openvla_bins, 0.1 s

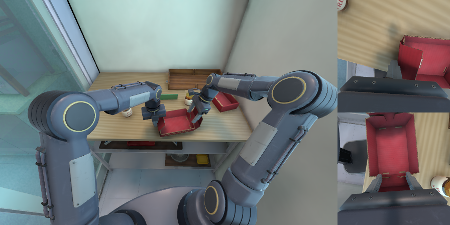R 128 17 715, -37 67 64, -22 -73 65, 68. L -73 61 695, 0 67 74, 98 -16 15, 0. Base. Camera 607, 0 -67 -74

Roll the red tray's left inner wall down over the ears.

126 129 129 129 133 124 115 128 128 128 128 128 128 0 128 128 128
